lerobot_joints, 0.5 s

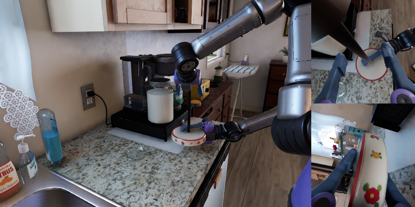R joints 76 -20 -116 50 -101 -25 -77, 495 346 76, 21 98 0, 0 0 -100, 26. L joints 155 -18 134 122 86 69 65, 472 337 268, 61 -36 -70, -50 -87 0, 70. Torso joints 269. Camera -247 649 496, 91 -23 -34, -25 -97 -2
{"right_j1.pos": 75.7, "right_j2.pos": -20.0, "right_j3.pos": -116.0, "right_j4.pos": 49.6, "right_j5.pos": -101.1, "right_j6.pos": -25.3, "right_j7.pos": -77.4, "right_grip.pos": 26, "left_j1.pos": 154.6, "left_j2.pos": -17.8, "left_j3.pos": 134.5, "left_j4.pos": 121.7, "left_j5.pos": 86.0, "left_j6.pos": 68.6, "left_j7.pos": 64.8, "left_grip.pos": 70, "t1.pos": 269.1}

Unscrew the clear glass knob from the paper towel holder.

{"right_j1.pos": 75.9, "right_j2.pos": -19.9, "right_j3.pos": -115.9, "right_j4.pos": 49.9, "right_j5.pos": -100.9, "right_j6.pos": -25.0, "right_j7.pos": -77.3, "right_grip.pos": 0, "left_j1.pos": 157.3, "left_j2.pos": -19.8, "left_j3.pos": 132.4, "left_j4.pos": 118.6, "left_j5.pos": 82.0, "left_j6.pos": 71.5, "left_j7.pos": 71.2, "left_grip.pos": 70, "t1.pos": 269.4}
